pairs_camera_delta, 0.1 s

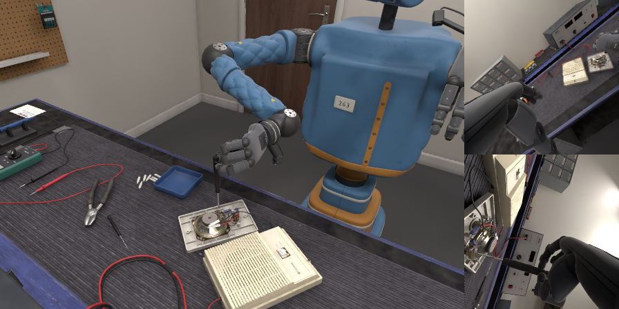R -39 20 691, -96 28 0, 8 28 -96, 0, tips 17 34 108, 25 55 109, 6 45 63, -14 43 56. L 403 -71 591, 0 83 55, 55 -46 69, 96, tips 17 13 122, 29 -106 123, 6 -107 125, -18 -107 121. Camera 548, 0 -83 -55

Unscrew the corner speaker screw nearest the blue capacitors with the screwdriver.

R: position x=+1 y=+1 z=+2 rotation rx=+0.1 ry=+11.9 rz=+6.4 thumb thumb_x=+3 thumb_y=+13 thumb_z=-7 index index_x=-1 index_y=-14 index_z=-10 middle middle_x=+0 middle_y=+0 middle_z=+0 ring ring_x=+0 ring_y=+0 ring_z=+0 | L: position x=+1 y=+0 z=+0 rotation rx=+0.0 ry=+0.0 rz=+0.0
